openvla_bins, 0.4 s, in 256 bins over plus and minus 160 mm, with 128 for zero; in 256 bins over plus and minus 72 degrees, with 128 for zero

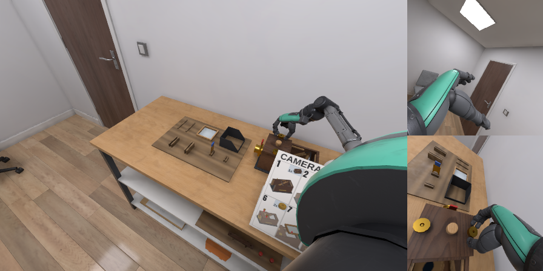R 358 -2 792, 1 76 65, -63 -50 60, 29, tips 15 25 125, 23 69 126, 6 69 126, -10 41 64, -22 39 58. L -587 -23 1, 27 -52 81, 84 53 6, 96, tips 15 12 123, 21 -106 124, 4 -106 125, -13 -107 122, -28 -104 102. Base. Head -30 41. Camera 667, 0 -75 -66

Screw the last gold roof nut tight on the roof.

127 128 128 128 109 112 78 128 128 128 128 128 128 128 128 128 128 127 129 128 128 128 128 128 128 128 128 128 255 128 128 128 128 128 128 128 128 128 128 128 128 128 128 128 128 128 128 128 128
